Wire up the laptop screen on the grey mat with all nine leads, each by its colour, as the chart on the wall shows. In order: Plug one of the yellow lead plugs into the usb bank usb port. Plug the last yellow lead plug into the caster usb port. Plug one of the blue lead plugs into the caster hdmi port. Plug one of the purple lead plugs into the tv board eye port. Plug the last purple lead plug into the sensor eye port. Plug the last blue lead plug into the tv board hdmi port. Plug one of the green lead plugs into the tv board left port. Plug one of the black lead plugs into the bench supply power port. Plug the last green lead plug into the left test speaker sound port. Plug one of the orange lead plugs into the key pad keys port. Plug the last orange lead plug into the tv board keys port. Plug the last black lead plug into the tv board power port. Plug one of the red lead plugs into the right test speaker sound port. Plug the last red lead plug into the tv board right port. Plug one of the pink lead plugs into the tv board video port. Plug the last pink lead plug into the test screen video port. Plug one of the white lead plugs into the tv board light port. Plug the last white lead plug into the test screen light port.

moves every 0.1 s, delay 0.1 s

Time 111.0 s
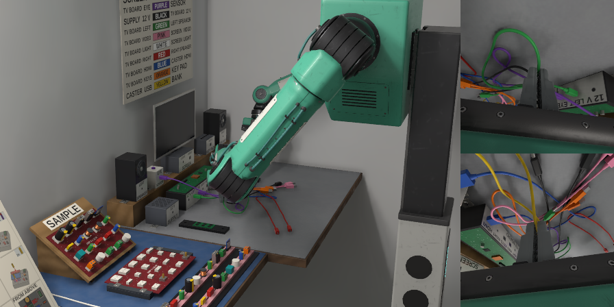C516 R525674823482591462591500458002e615583826 L497689751494584554401500489003e505629630

R532505517508511495500 L495496480502500500500
R531507517508512495500 L495496480
R531508516508513495500 L495496480502501500500
R531509517507513495500 L495496480
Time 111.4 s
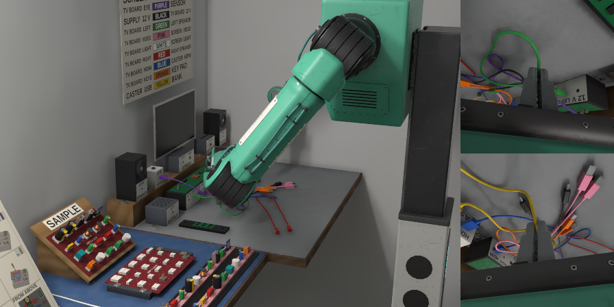C516 R538677831484596477582500442002e624575828 L495688743494583556401500489003e503629620

R531511516506513495500 L496496480502500501500
R531513515506513495500 L496496480
R530512516506513495500 L496496481502500500500
R530513515506514494500 L496497487
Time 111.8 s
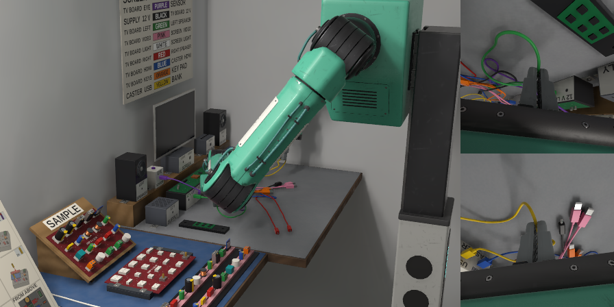C516 R552682838488599488569500427002e630570828 L493687735494581558401500489003e503628611

R530514514505513494500 L499498494
R528517513504512495500 L500499498
R526520512503512496500
R523521508502510497500
